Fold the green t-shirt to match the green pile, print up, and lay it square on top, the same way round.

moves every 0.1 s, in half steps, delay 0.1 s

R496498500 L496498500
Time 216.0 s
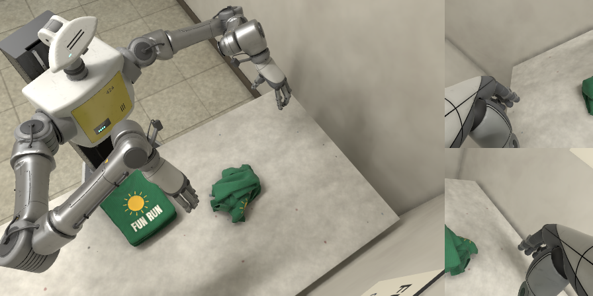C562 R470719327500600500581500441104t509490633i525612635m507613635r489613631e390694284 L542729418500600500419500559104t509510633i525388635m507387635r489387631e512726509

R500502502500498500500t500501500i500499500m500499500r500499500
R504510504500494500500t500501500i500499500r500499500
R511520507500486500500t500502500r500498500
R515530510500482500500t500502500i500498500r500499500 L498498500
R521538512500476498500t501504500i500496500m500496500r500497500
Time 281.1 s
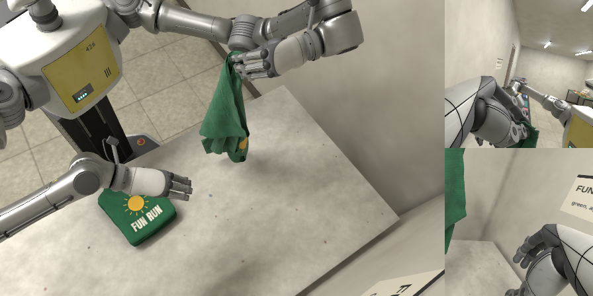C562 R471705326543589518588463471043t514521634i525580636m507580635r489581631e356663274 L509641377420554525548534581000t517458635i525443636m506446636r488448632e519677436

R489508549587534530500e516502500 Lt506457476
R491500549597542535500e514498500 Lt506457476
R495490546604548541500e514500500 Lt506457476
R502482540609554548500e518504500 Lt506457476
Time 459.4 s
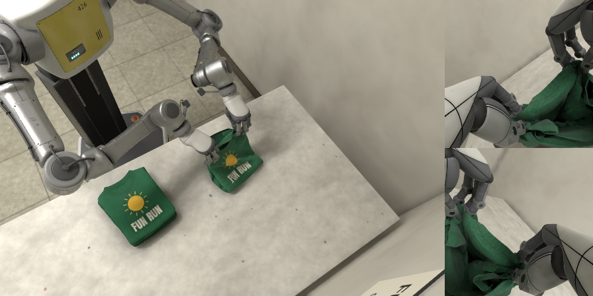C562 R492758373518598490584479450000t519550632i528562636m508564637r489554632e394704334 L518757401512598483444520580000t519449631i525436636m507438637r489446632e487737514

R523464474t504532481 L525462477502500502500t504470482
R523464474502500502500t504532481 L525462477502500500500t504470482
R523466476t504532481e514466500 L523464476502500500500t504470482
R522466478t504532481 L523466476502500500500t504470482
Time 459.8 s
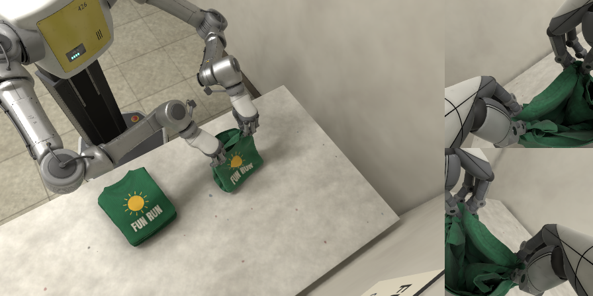C562 R498751368516598491584482449000t519550632i528562636m508564637r489554632e396699333 L524750395510598485444518581000t519449631i525436636m507438637r489446632e492731508

R520470478500502500500t504532481 L522470478502500500500t504470482
R520472480502500502500t504532481 L520472478502500500500t504470482e517470470
R520474480t504532481 L518472478t504470482
R518474480t504532481 L518472480502500500500t504470482
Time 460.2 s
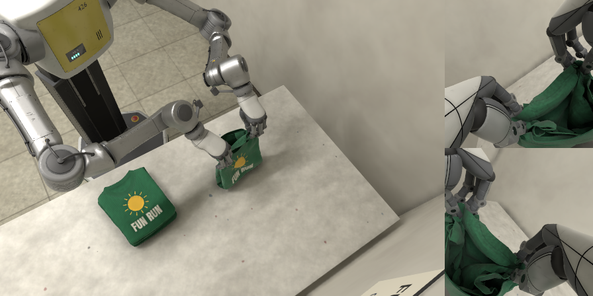C562 R503745364514599491584483449000t519550632i528562636m508564637r489554632e398693333 L529744391510599486444517581000t519449631i525436636m507438637r489446632e495725502

R518474480500502500500t504532481 L518472480t504470482
R518474480t504532481 L518474482500500502500t504470482
R518476480500500502500t504532481 L518476482t504470482
R518478484t504532481 L516480484502500500500t504470482
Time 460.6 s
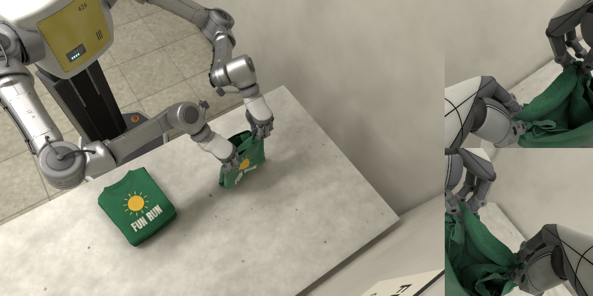C562 R507740359513599492584484448000t519550632i528562636m508564637r489554632e399690333 L533739386509599487444515581000t519449631i525436636m507438637r489446632e498720496

R514484485502500500500t504532481 L514484485t504470482
R509488489502500500500t504532481 L509488491t504470482
R505490492t504532481 L505490492500500500500t504470482
R502492498t504532481 L502492496t504470482
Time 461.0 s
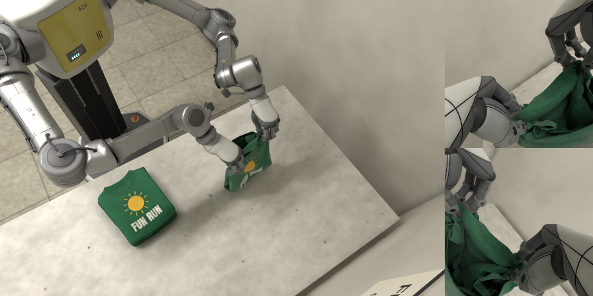C562 R511737356512599493585486449000t519550632i528562636m508564637r489554632e401688334 L537736383508599488444514581000t519449631i525436636m507438637r489446632e499716492

Rt504532481 Lt504470482
R498496500t504532481 Lt504470482
Rt504532481 Lt504470482
Rt504532481 Lt504470482
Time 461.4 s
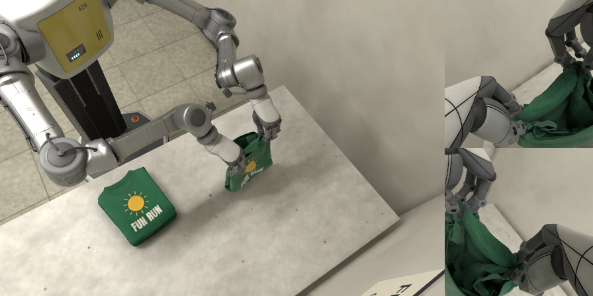C562 R511736356512599493585486449000t519550632i528562636m508564637r489554632e401687334 L537735383508599488444514581000t519449631i525436636m507438637r489446632e499716491

Rt504532481 Lt504470482
Rt504532481 Lt504470482
Rt504532481 L496498502t504470482
Rt504532481 Lt504470482
Rt504532481 Lt504470482
Rt504532481 Lt504470482
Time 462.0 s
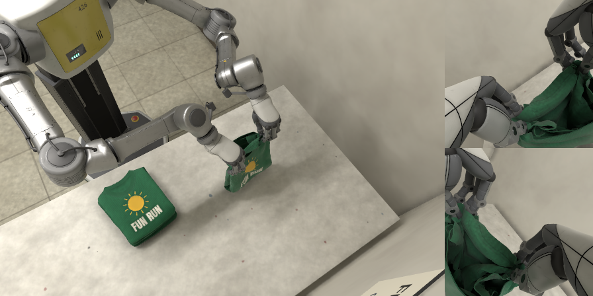C562 R511736355512599493585486449000t519550632i528562636m508564637r489554632e401687334 L537735383508599488444514581000t519449631i525436636m507438637r489446632e499716491

Rt504532481 Lt504470482
Rt504532481 Lt504470482
Rt504532481 Lt504470482
Rt504532481 Lt504470482
Rt504532481 Lt504470482
R498498496t504532481 L498496496t504470482
R499498488t504532481 L499496490t504470482
R498498478t504532481 L498496478t504470482
R499498468t504532481e494492495 L499496468t504470482
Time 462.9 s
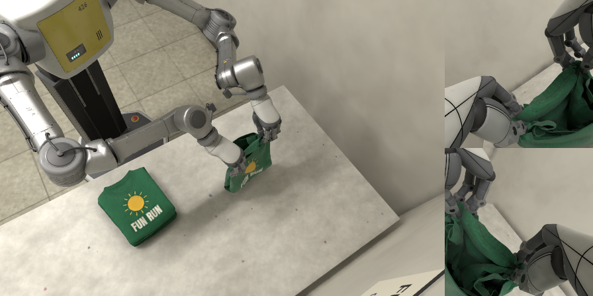C562 R511736354512599493585486449000t519550632i528562636m508564637r489554632e401687334 L537735381508599488444514581000t519449631i525436636m507438637r489446632e499716490

R500496460t504532481 L500494460t504470482
R501494452t504532481 L501494454t504470482
R502496448t504532481 L501494450t504470482
R504496448t504532481 L502494448t504470482
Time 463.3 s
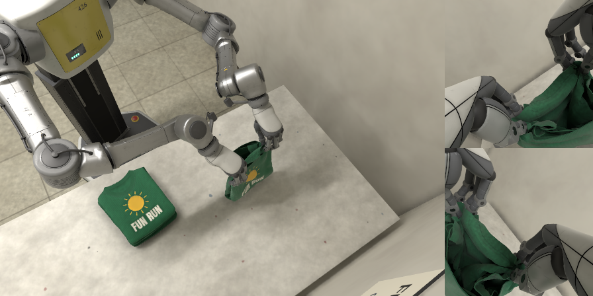C562 R512736345512599493585486449000t519550632i528562636m508564637r489554632e399685332 L538734372508599489443514581000t519449631i525436636m507438637r489446632e498714482

R503498452t504532481 L501494452t504470482
R501496458t504532481 L502496460t504470482
R500496466t504532481 L499496468t504470482
R501496476t504532481 L498496478t504470482
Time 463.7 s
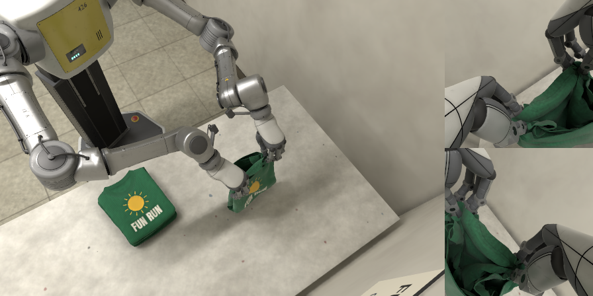C562 R513736335512599493585486449000t519550632i528562636m508564637r489554632e397685331 L539734362508599489443514581000t519449631i525436636m507438637r489446632e496710472

R499496488t504532481 L499496488t504470482
R498496498t504532481 Lt504470482
Rt504532481 Lt504470482
Rt504532481 Lt504470482
